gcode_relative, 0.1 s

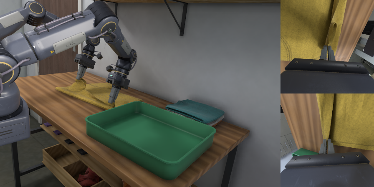R 520 -167 42, -41 -5 -91, 91 10 -41, 4. L 544 147 77, -41 -5 -91, -90 -10 42, 4. Base. Camera -106 -903 392, 71 64 -30, 69 -72 8

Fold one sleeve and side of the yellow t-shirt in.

T1 G91 G1 X2.4 Y0.2 Z-2.1 A-0.1 B0.8 C0.0 S3.9
T2 G91 G1 X6.0 Y0.5 Z-7.2 A-0.1 B0.7 C0.0 S0.0
